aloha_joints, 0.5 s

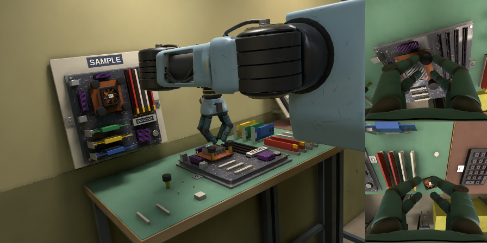R joints 100 82 -96 123 -87 92 -49, 385 -326 126, 0 0 -100, 0 -100 0, 16, tips 19 -16 131, 19 16 131, -19 16 131, -19 -17 131. L joints 90 11 -96 77 -88 84 -38, 496 -8 73, 0 -1 -100, -25 -97 1, 22, tips 19 19 131, 19 -19 131, -19 -17 131, -19 16 131. Torso joints 687. Base. Camera -227 592 350, 82 -54 -22, -57 -82 -11
[1.576, 0.190, -1.674, 1.344, -1.540, 1.465, -0.667, 0.19, 0.019, 0.019, 0.131, 0.019, -0.019, 0.131, -0.019, -0.017, 0.131, -0.019, 0.016, 0.131, 1.738, 1.434, -1.670, 2.155, -1.517, 1.613, -0.852, 0.14, 0.019, -0.016, 0.131, 0.019, 0.016, 0.131, -0.019, 0.016, 0.131, -0.019, -0.017, 0.131, 0.687, 0.000, 0.000, 0.000]

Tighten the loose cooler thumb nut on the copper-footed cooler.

[1.577, 0.190, -1.674, 1.344, -1.540, 1.465, -0.668, 0.22, 0.019, 0.020, 0.131, 0.019, -0.021, 0.131, -0.019, -0.009, 0.131, -0.019, 0.007, 0.131, 1.738, 1.434, -1.670, 2.155, -1.517, 1.613, -0.852, 0.14, 0.018, -0.016, 0.131, 0.019, 0.017, 0.131, -0.019, 0.016, 0.131, -0.019, -0.016, 0.131, 0.687, 0.000, 0.000, 0.000]
